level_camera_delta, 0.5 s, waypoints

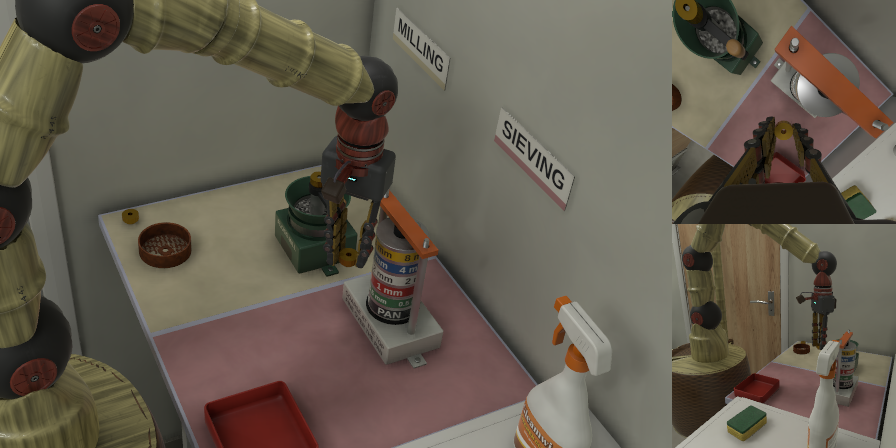R 79 902 1021, 0 100 0, 92 0 -39, 27. Camera 1088, 4 64 77, 100 -7 0

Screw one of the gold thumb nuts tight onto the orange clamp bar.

R508459513499463501494
